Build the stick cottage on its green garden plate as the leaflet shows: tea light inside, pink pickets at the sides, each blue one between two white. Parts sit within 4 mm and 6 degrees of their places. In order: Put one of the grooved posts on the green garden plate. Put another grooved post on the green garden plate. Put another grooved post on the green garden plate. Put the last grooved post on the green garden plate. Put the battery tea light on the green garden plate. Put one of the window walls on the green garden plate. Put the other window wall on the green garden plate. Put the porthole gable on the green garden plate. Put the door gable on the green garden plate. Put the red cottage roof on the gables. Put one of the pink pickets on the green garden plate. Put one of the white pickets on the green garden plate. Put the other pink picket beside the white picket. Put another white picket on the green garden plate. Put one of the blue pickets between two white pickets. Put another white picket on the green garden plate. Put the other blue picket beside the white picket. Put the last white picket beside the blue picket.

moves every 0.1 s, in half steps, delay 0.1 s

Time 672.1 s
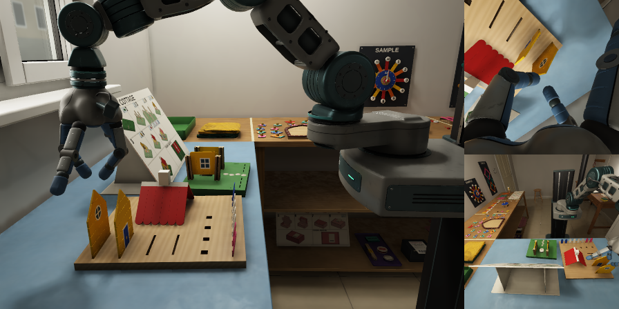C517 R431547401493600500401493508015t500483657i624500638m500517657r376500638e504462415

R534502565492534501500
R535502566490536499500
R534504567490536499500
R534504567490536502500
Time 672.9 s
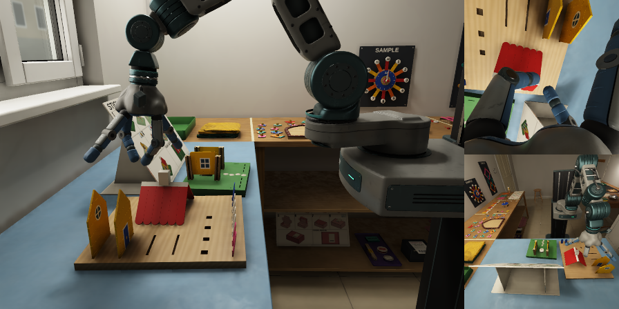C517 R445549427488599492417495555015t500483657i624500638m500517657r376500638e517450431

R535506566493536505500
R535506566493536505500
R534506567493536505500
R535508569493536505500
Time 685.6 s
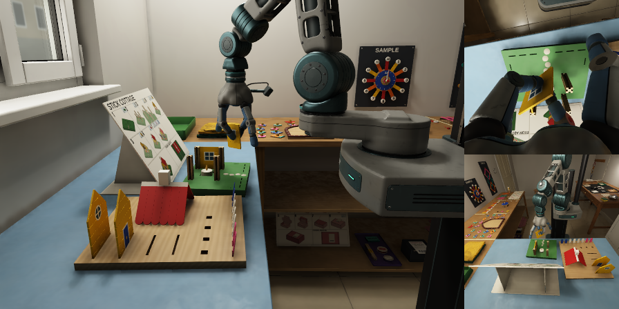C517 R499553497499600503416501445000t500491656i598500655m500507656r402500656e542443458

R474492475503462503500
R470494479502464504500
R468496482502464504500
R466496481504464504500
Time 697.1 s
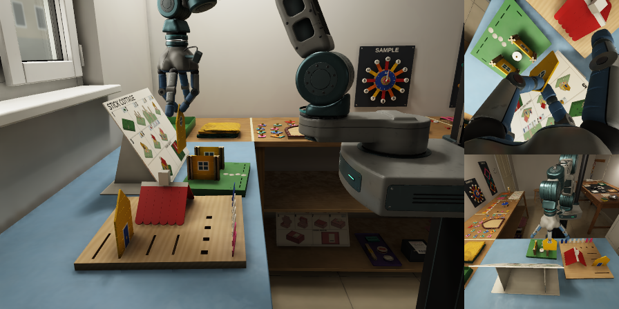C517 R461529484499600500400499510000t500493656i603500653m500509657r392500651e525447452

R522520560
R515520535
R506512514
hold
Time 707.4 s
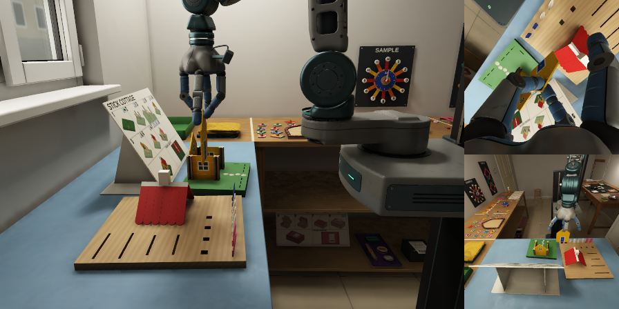C517 R479529460498600499400498507000t500493656i599500656m500509657r402500656e545442436

R519498608503504500500
R516504605500504500500
R515514601500504500500
R511520582
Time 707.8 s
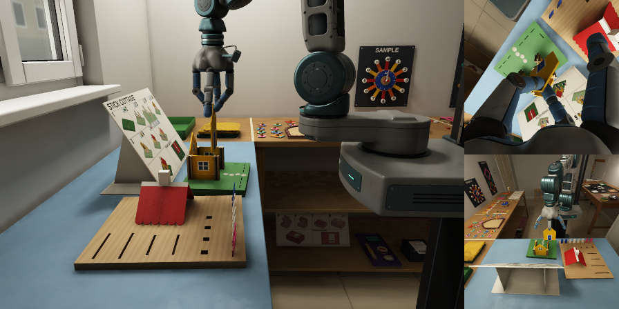C517 R484529482498600500400498509000t500493656i598500656m500509657r402500656e543442446

R506520551
R503514524
R502508510
hold
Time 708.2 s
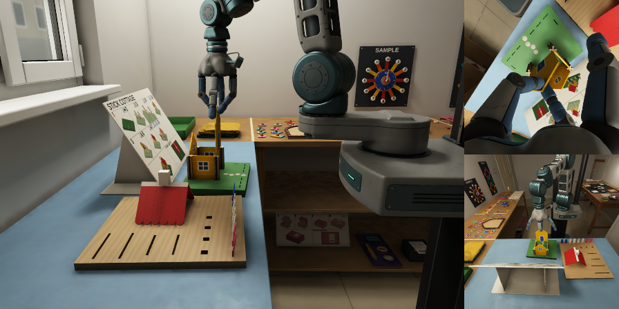C517 R486533495498600500401498510000t500493656i598500656m500509657r402500656e540443453

hold
hold
hold
hold
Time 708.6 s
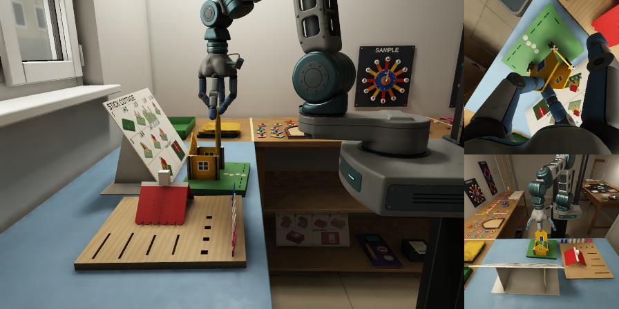C517 R486533495498600500401498510000t500493656i598500656m500509657r402500656e540443453

R501502499
R501506499
R503508500
R501510501
R500512500
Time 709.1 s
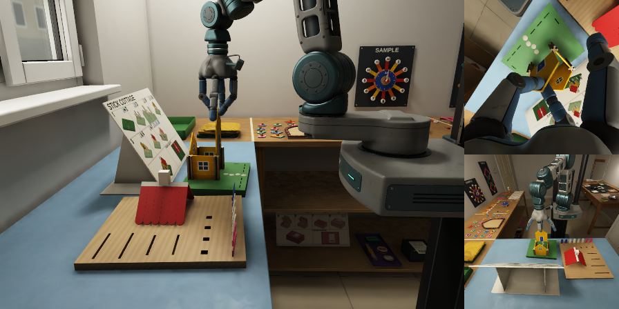C517 R486534495498600500401498510000t500493656i598500656m500509657r402500656e540443453

R500512500
R500510500
R500506500
hold
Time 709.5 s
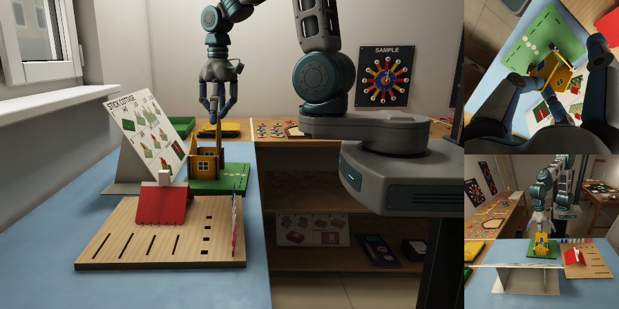C517 R486537495498600500401498510000t500493656i598500656m500509657r402500656e539443454

hold
R500506500
R500516500
R500528500
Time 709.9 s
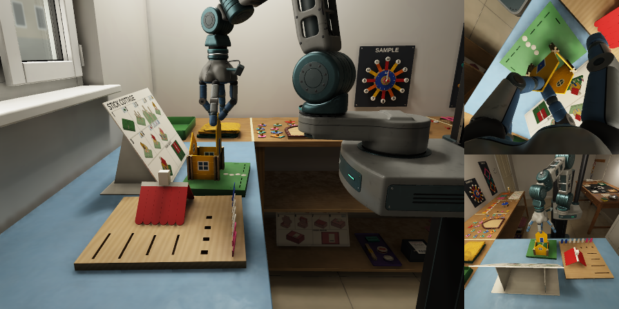C517 R486538495498600500401498510000t500493656i598500656m500509657r402500656e539443454

R500536500
R500542500
R500544500
R500540500
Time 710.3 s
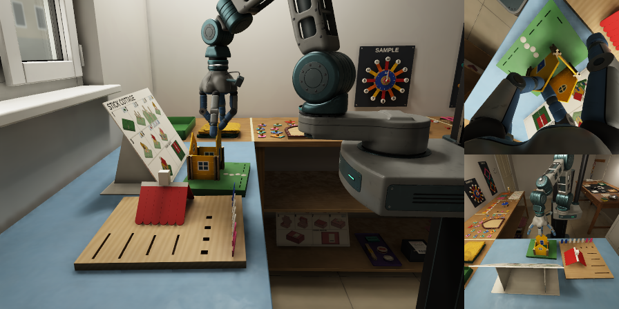C517 R486546495498600500401498510000t500493656i598500656m500509657r402500656e536444456

R500534500
R501524499
R500514500t500513492i499500500m500478486
R500506500t500504498m500492496
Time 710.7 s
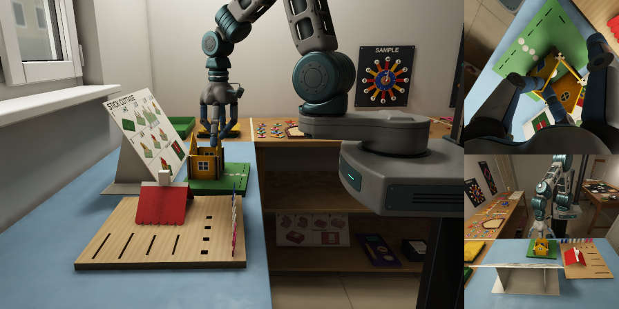C517 R486553495498600500401498510000t500493656i598500656m500509657r402500656e533445459

Rt500499500i501500500m500501500
Rt500497500i501500500m500503500
R500502500t500496500m500505500
hold
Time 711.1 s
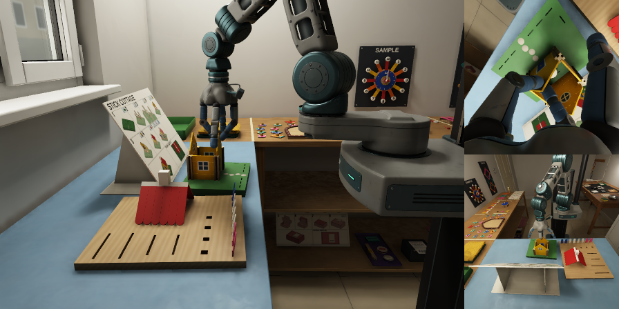C517 R486553495498600500401498510002t500490657i599500656m500512657r402500656e533445459

Rt500496500i503500498m500502500r497500498
Ri513500492m500501500r486500492
R500498500t500497500i515500491r482500489
R501486501i516500489r484500490
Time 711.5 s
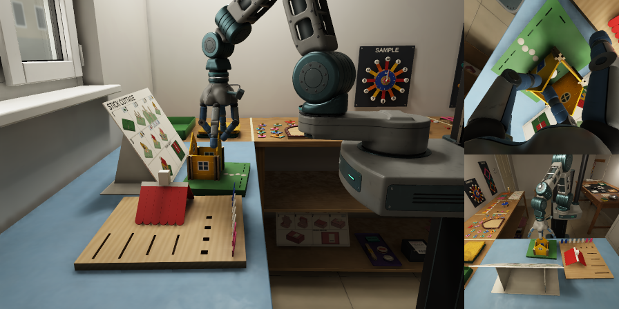C517 R486554495498600500401498510009t500486657i605500652m500515657r396500652e533445459

R500474500i514500490r489500492
R495462490i511500491r492500494
R487458475t500493500m500507500r494500495
R479472452t500489500i504500497m500511500r495500496
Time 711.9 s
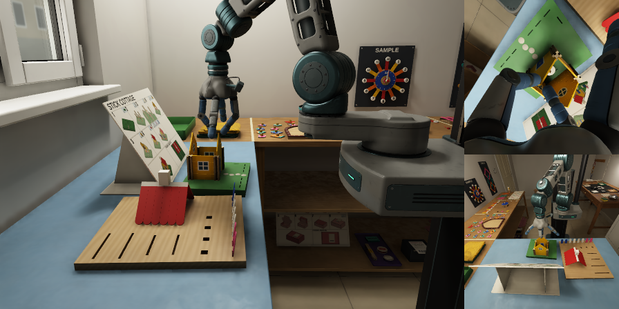C517 R486547494498600500401498510011t500485657i621500641m500515657r381500642e535444457

R469490435500498500500r496500497
R461504420
R455510412499498499500r498500499
R455514409
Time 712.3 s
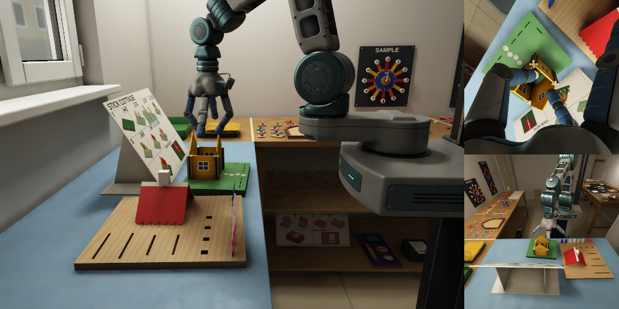C517 R480545482498600500400498509031t500474657i623500639m500525657r377500639e535444450

R455516409500498500500
R456516408500498500500
R455514406500498500500
R455516409
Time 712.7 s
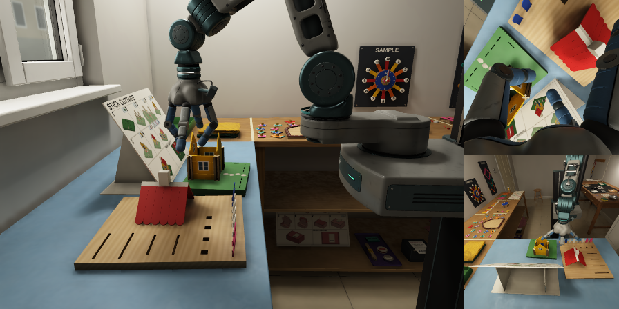C517 R468549460499600500400499508033t500474657i624500639m500526657r376500638e528445442

R455516409500498500500
R458516415
R464518423499498499500
R474516445
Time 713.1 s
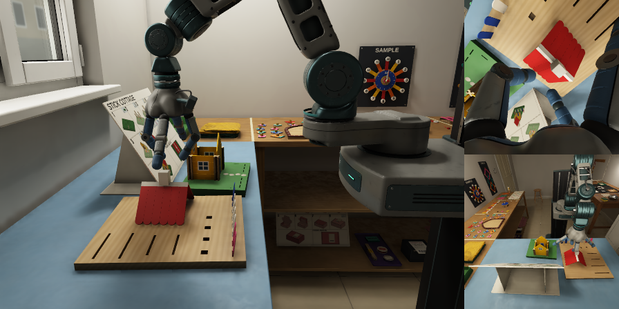C517 R460552443500600501400500507033t500474657i624500639m500526657r376500638e521448434

R484512467
R494504486
hold
hold
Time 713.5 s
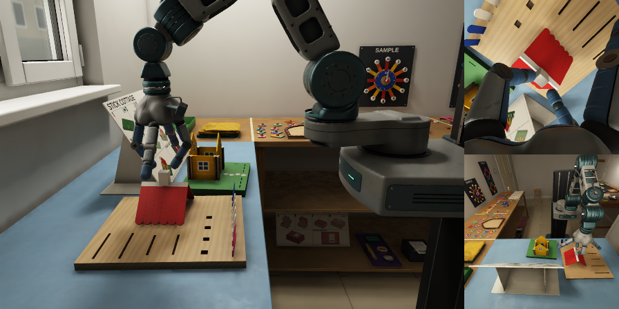C517 R456554434500600500400500507033t500474657i624500639m500526657r376500638e516451431

R501500501
R500502500
R500512500
R499524501
R500530503
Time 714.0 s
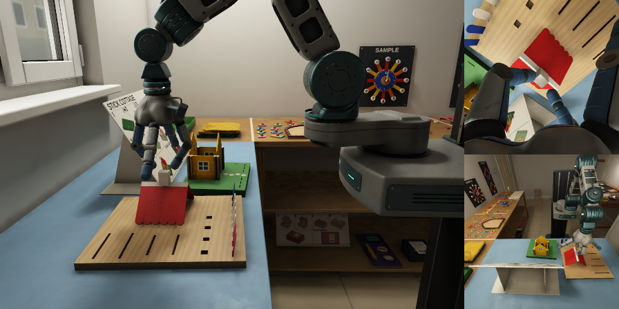C517 R456555434500600500400500507033t500474657i624500639m500526657r376500638e516451431

R500528503
R500518500
hold
hold
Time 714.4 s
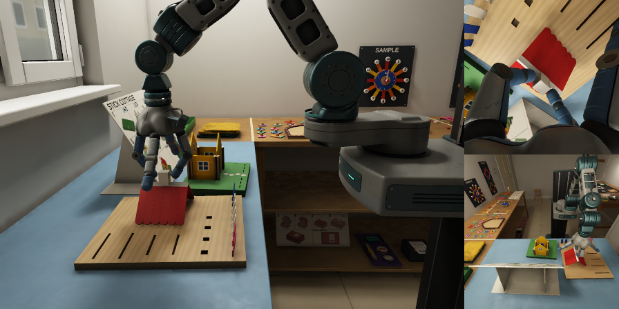C517 R456561435500600500400500507033t500474657i624500639m500526657r376500638e513453431

Rt500504500m500496500
hold
Rm500496500
Rt500504500m500496500
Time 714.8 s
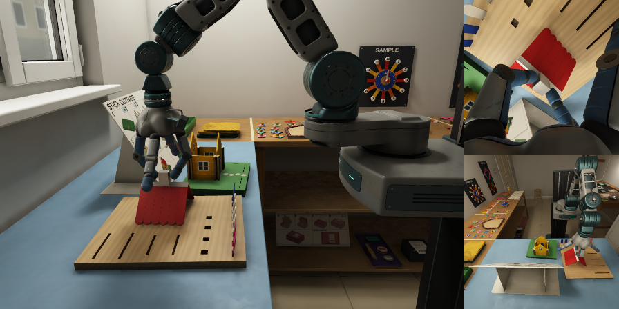C517 R456561435500600500400500507026t500477657i624500639m500523657r376500638e513453431

Rm500496500
Rt500504500m500496500
Rt500502499m500496498
Rt500509495i498500502m500485492r503500502
Rt500516491i494500505m500475485r506500505
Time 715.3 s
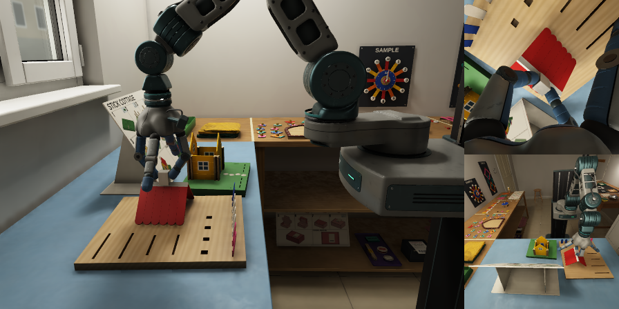C517 R456561435500600500400500507021t500480657i624500639m500520657r376500638e513453431

Rt500518490i493500506m500472483r507500506
R500496500i493500506r507500505
R501486501i493500505r507500505
R502472507i493500505r507500505
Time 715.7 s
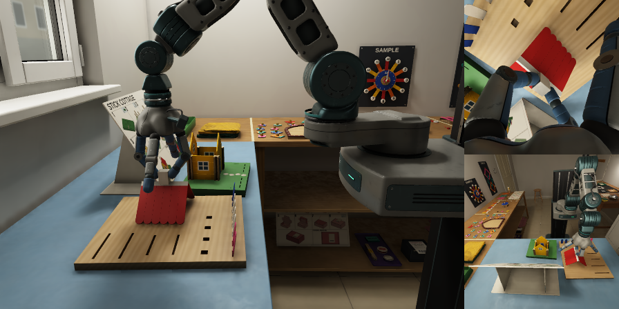C517 R456561435500600500400500507018t500482656i617500645m500518657r384500644e513453431

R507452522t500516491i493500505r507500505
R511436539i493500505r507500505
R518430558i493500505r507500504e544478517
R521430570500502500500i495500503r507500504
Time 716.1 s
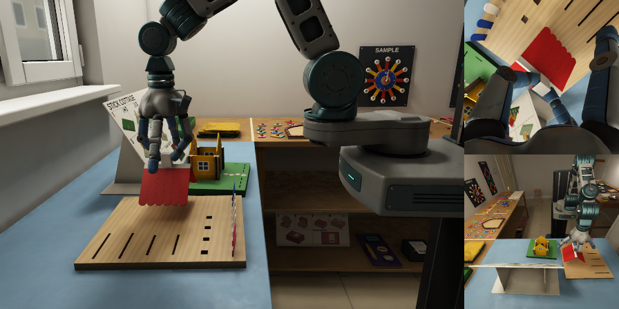C517 R457551439500600500400500507018t500482656i609500650m500518657r391500649e519449433

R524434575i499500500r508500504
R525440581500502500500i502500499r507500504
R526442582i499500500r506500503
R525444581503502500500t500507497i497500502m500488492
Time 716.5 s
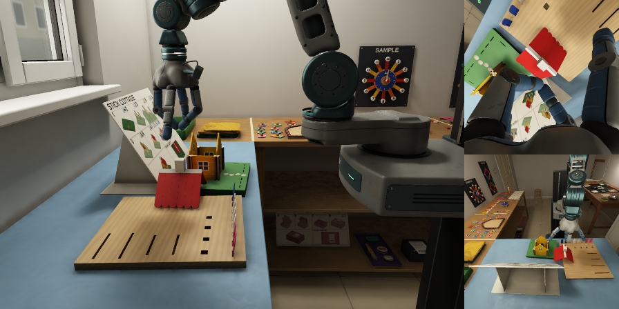C517 R463536457499600500400499508000t500491651i607500652m500505650r400500655e528445438

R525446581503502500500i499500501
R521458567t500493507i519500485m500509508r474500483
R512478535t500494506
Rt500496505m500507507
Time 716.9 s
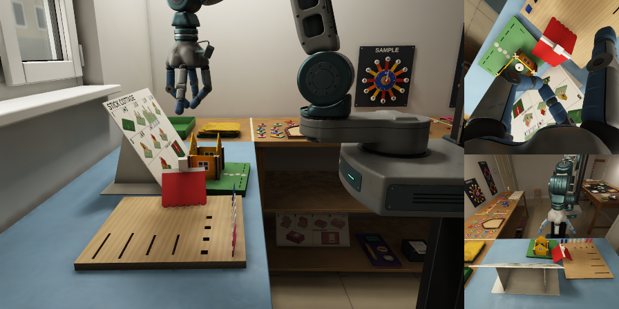C517 R468526472499600500400499509000t500488655i613500647m500507653r391500650e533444444

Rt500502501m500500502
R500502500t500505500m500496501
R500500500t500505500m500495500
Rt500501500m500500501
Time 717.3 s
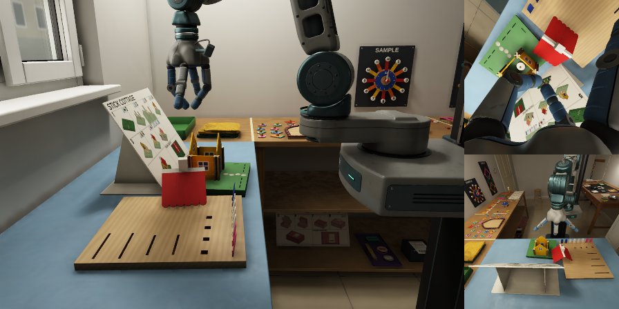C517 R468525472499600501400499509002t500489657i624500638m500510658r377500639e533444444

R498506496500498500500t500484500m500517500
R498516493500496500500t500484500
R495536482500492500500
R492556469503490500500
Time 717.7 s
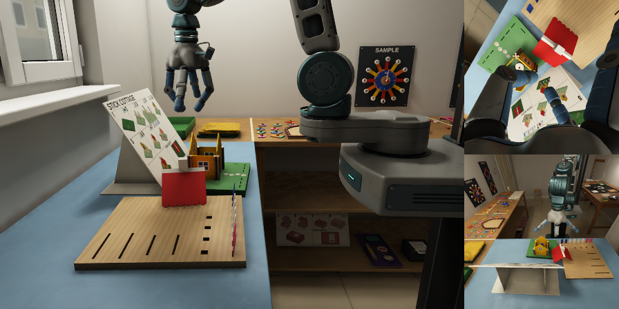C517 R468528471499600501400499507026t500476658i624500638m500522658r376500639e533444444

R489572461503486500500
R487580457503484500500
R490580459503484500500
R491572462503484500500
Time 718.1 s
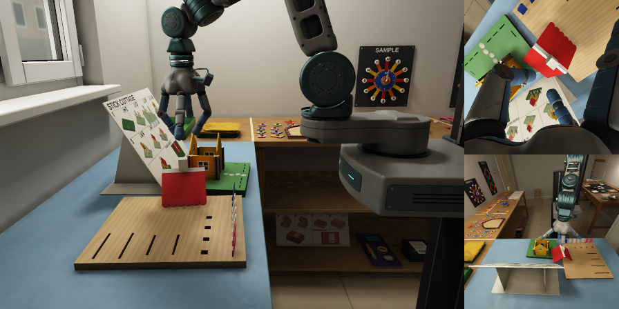C517 R466541464500600502400500498032t500474658i624500638m500526658r376500639e528445442

R492554469503488500500
R495534482501492501500
R498518490
hold
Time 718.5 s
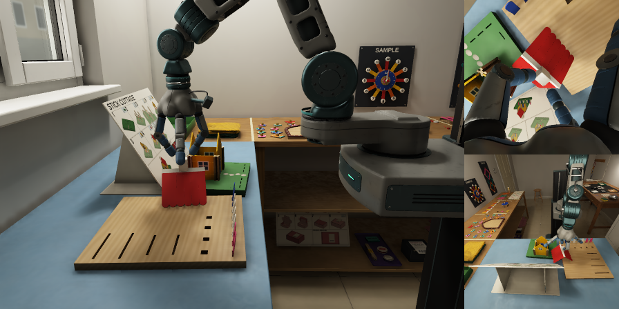C517 R464554458500600504401500488033t500474658i624500638m500526658r376500639e522448440

R500500500500500500500
hold
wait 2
R499512499
R499524499
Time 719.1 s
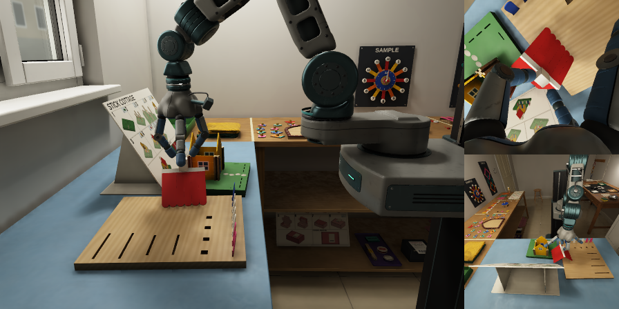C517 R464554457499600504401500488033t500474658i624500638m500526658r376500639e522448440

R500530500
R500528500
R500516500
R500506500
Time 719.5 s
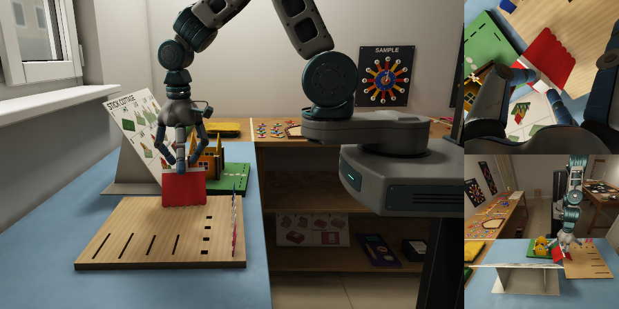C517 R464560457499600504401500488033t500474658i624500638m500526658r376500639e518450441

hold
Rt500505500m500494500
hold
Rt500505500
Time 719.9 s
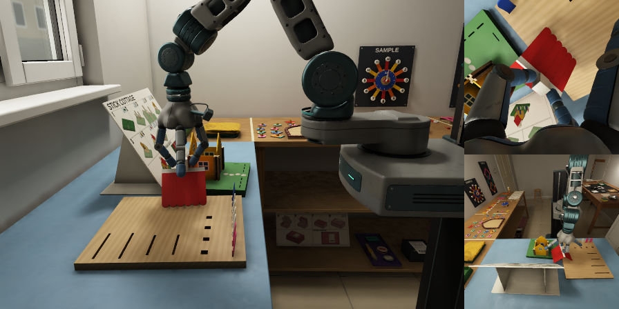C517 R464561457499600504401500488028t500476658i624500638m500524658r376500639e518450441

Rt500505500m500494500
Rt500505500m500494500
Rt500504498m500495497
Rt500510494i497500502m500483491r502500502
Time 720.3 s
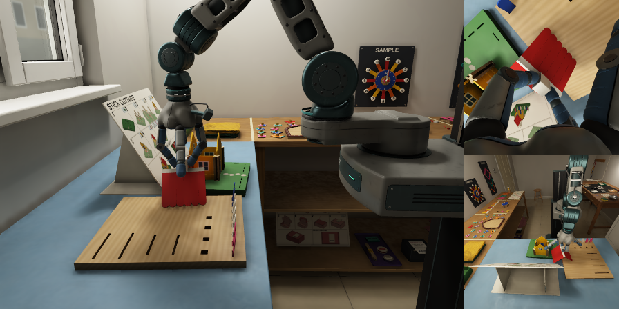C517 R464561457499600504401500488020t500480659i624500638m500520659r376500639e518450441

Rt500517490i494500505m500473483r506500505
R500498500t500519489i493500506m500470481r507500506
R500486500i493500505r507500506
R501468501i493500505r507500505
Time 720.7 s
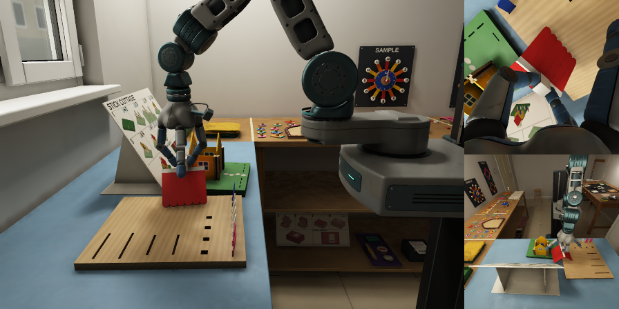C517 R464560457499600504401500488017t500482656i618500643m500519657r382500643e518450441

R502440504500502500500i493500505r507500505
R504414511500504500500i493500505r507500505
R507400522499504499500i493500505r507500505
R511400536499506499500i493500504r507500505
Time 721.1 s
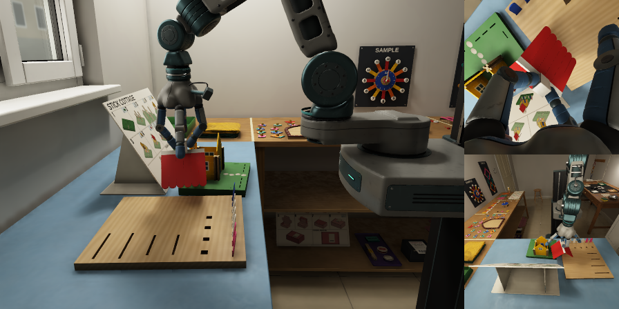C517 R464546459499600504401500490017t500482656i610500649m500519657r390500649e525447440

R513406554500508500500i493500504r505500503
R517418571500510500500i492500504r501500500
R521440585500512500500i492500504r498500499
R522466589500512500500r501500500
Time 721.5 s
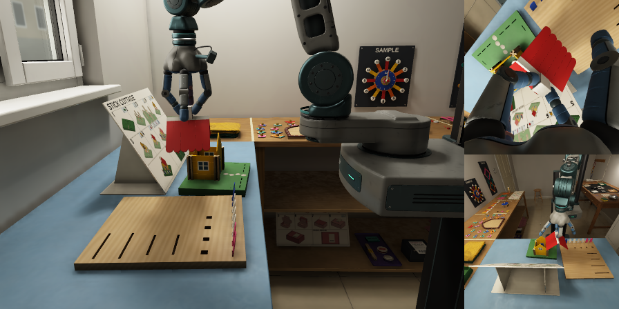C517 R468527471499600504400499496017t500482656i602500654m500519657r395500652e533444443

R525506586499512501500r503500502
R525542581497514500500r501500501
R523564571497514500500t500517491r502500501
R519572557497512500500m500470481r500500499
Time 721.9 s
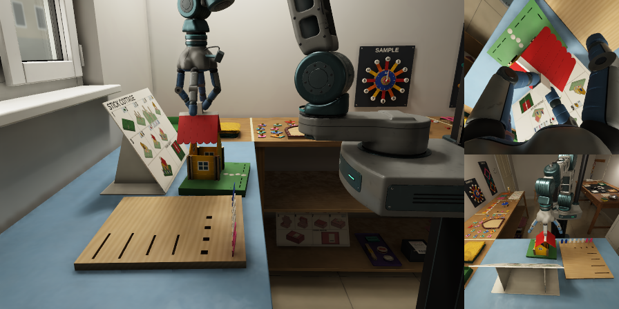C517 R472529487499600503400499504017t500482656i598500656m500519657r396500653e534444451

R515558537497508500500r498500499
R510536522499504501500r501500500
R505516510499502501500r504500502
Rr501500501
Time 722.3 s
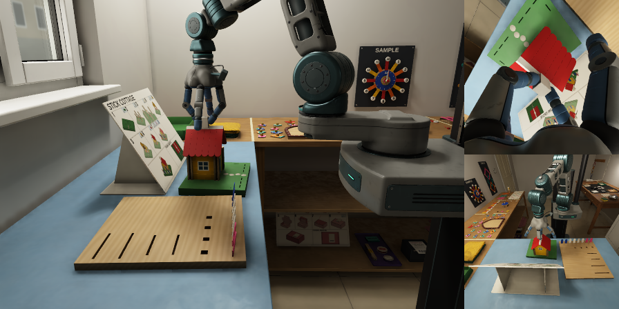C517 R476541496499600500401499511017t500482656i597500656m500519657r395500652e531446458

Rr503500501
hold
Rr499500499
R500502500501500501500r502500501
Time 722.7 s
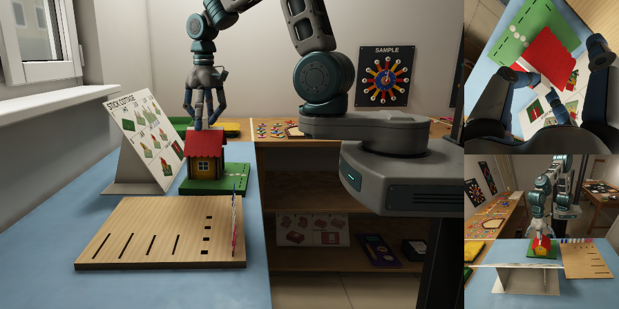C517 R476541496498600500401498511017t500482656i597500656m500519657r399500654e531446459

R500504500503500503500r504500502
R501506499r504500502
R501508499501500501500
R500510500
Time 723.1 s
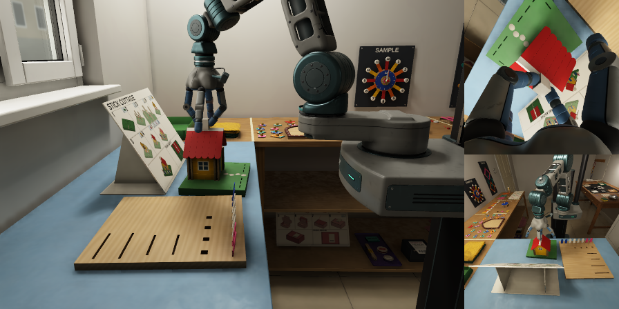C517 R476543496497600501401497511017t500482656i597500656m500519657r402500656e531446458

R500510500
R500512500
R500510500
R500500500
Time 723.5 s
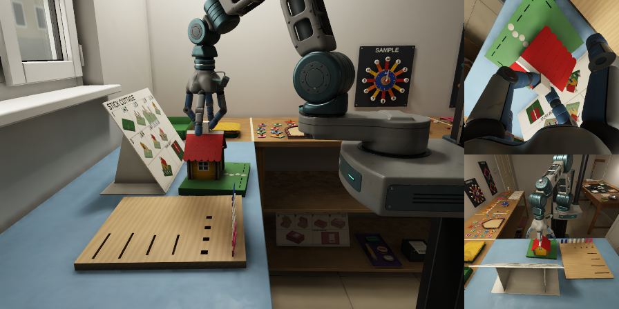C517 R476545496497600502401497511017t500482656i597500656m500518657r402500656e530446459

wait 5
Rt500516492m500471482r501500500
Rt500508496m500485492
Rt500499500m500501500r499500500
Rt500498500m500502500r499500500
Rt500496500m500504500
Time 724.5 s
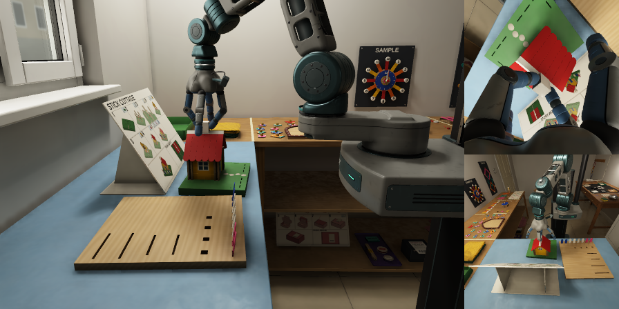C517 R476544496497600502401497511018t500481657i597500656m500519657r403500656e530446459

hold
hold
Ri511500494m500502500r490500494
Rt500499501i518500490r485500491
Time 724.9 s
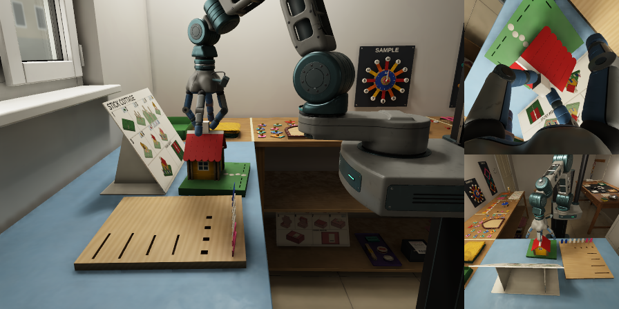C517 R476545496497600502401497511026t500477657i597500656m500523657r401500656e530446459

R500492500i518500489r485500491
R499478501t500499501i516500489r486500490
R502466494t500499500i510500492r488500491
R505458483t500502500i508500493m500499500r490500492
